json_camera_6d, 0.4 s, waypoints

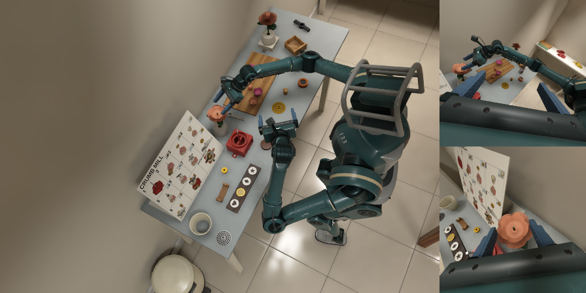R 0 -188 1697, -59 63 50, -45 -77 45, 68. L 213 -117 1369, 2 -67 74, 96 -19 -20, 110. Base. Camera 1635, -15 -44 -89
{"right": {"position": [0.000, -0.188, 1.697], "rotation": [-0.670, -0.044, -0.741, -0.445, -0.775, 0.448], "gripper": 0.068}, "left": {"position": [0.213, -0.117, 1.369], "rotation": [-0.279, -0.718, -0.637, 0.960, -0.194, -0.201], "gripper": 0.110}, "base": [0.000, 0.000, 0.000]}

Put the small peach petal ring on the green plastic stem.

{"right": {"position": [0.108, -0.252, 1.756], "rotation": [-0.670, -0.044, -0.741, -0.447, -0.774, 0.449], "gripper": 0.067}, "left": {"position": [0.214, -0.118, 1.369], "rotation": [-0.279, -0.719, -0.637, 0.960, -0.195, -0.201], "gripper": 0.110}, "base": [0.000, 0.000, 0.000]}
